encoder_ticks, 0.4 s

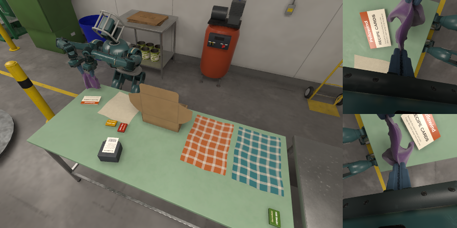R joints 119 26 -91 86 -59 94 154, 446 -57 1033, 0 18 -98, 100 1 0, 2. L joints 111 23 -79 85 113 -101 -21, 446 44 1033, 0 -17 -99, -100 0 0, 3. Torso joints 246. Base. Camera 1318 1057 1857, -64 -23 -74, -36 93 2
3405,2340,1015,3030,1372,3119,3799,2,3315,2308,1146,3020,3330,902,1804,3,246,0,0,2048

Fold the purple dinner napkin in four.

3365,2342,994,2968,1336,3112,3723,4,3281,2249,1126,2923,3283,922,1748,5,246,0,0,2048
